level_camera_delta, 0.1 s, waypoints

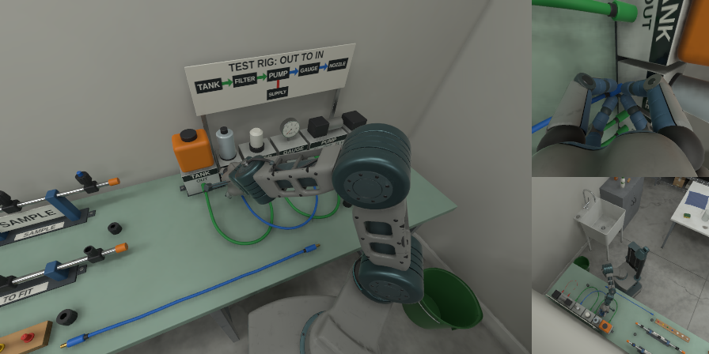R -104 576 520, -24 75 62, 47 -47 75, 15, tips 0 -21 157, 15 0 153, 0 13 153, -20 0 157. Base. Head -4 47. Camera 635, 0 73 68, 100 0 0

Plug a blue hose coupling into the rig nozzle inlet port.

R498500504500500500496t500504498i500500500m500500500r508500497 B500500500 E496497
